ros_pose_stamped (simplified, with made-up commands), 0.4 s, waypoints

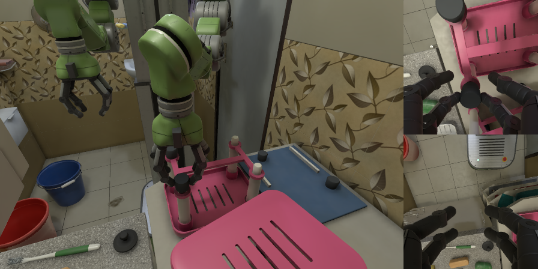R 334 -204 232, 0 0 -100, 0 100 0, 39, tips 18 -28 147, 18 27 146, -18 27 146, -18 -27 146. L 565 16 170, 0 0 -100, 9 100 0, 48, tips 18 32 147, 18 -32 147, -18 -21 150, -18 21 150. Base. Camera 901 2 487, -82 15 -55, 18 98 -1
right_pose: {position: {x: 0.3342, y: -0.2039, z: 0.2321}, orientation: {x: 0.000, y: 1.000, z: 0.001, w: 0.002}}
right_gripper: {position: 0.0394}
right_thumb: {thumb_x: 0.0184, thumb_y: -0.0280, thumb_z: 0.1465}
right_index: {index_x: 0.0184, index_y: 0.0275, index_z: 0.1463}
right_middle: {middle_x: -0.0184, middle_y: 0.0275, middle_z: 0.1463}
right_ring: {ring_x: -0.0184, ring_y: -0.0275, ring_z: 0.1463}
left_pose: {position: {x: 0.5648, y: 0.0163, z: 0.1701}, orientation: {x: 0.043, y: 0.999, z: 0.001, w: 0.000}}
left_gripper: {position: 0.0477}
left_thumb: {thumb_x: 0.0184, thumb_y: 0.0317, thumb_z: 0.1466}
left_index: {index_x: 0.0184, index_y: -0.0319, index_z: 0.1466}
left_middle: {middle_x: -0.0184, middle_y: -0.0205, middle_z: 0.1499}
left_ring: {ring_x: -0.0184, ring_y: 0.0207, ring_z: 0.1499}
base: {forward: 0.0000, left: 0.0000, turn_left: 0.000}

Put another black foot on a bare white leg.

right_pose: {position: {x: 0.3346, y: -0.2036, z: 0.2321}, orientation: {x: 0.000, y: 1.000, z: 0.001, w: 0.002}}
right_gripper: {position: 0.0399}
right_thumb: {thumb_x: 0.0184, thumb_y: -0.0282, thumb_z: 0.1465}
right_index: {index_x: 0.0184, index_y: 0.0282, index_z: 0.1464}
right_middle: {middle_x: -0.0184, middle_y: 0.0282, middle_z: 0.1464}
right_ring: {ring_x: -0.0184, ring_y: -0.0282, ring_z: 0.1464}
left_pose: {position: {x: 0.5654, y: 0.0169, z: 0.1621}, orientation: {x: 0.043, y: 0.999, z: 0.002, w: 0.001}}
left_gripper: {position: 0.0473}
left_index: {index_x: 0.0184, index_y: -0.0316, index_z: 0.1466}
left_middle: {middle_x: -0.0184, middle_y: -0.0034, middle_z: 0.1447}
left_ring: {ring_x: -0.0184, ring_y: 0.0041, ring_z: 0.1451}
